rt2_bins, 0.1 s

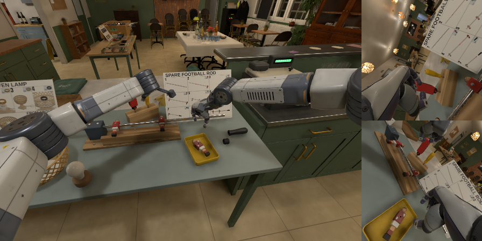R 675 -65 167, 6 -6 -100, 75 66 0, 28, tips 15 17 124, 15 77 126, 6 43 74, -10 40 66, -21 39 60. L 774 200 241, 31 43 -85, -95 5 -31, 7, tips 17 -31 107, 18 -63 107, 6 -43 74, -10 -40 66, -21 -39 60. Base. Head 2 38. Camera 136 3 596, 79 3 -62, 4 -100 0

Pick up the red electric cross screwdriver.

0 128 128 128 128 128 128 181 128 128 128 128 128 128 128 128 128 128 128 128 128 128 128 128 128 128 128 128 128 235 128 129 130 128 127 131 128 128 130 128 129 129 128 128 128 128 128 128 128 128
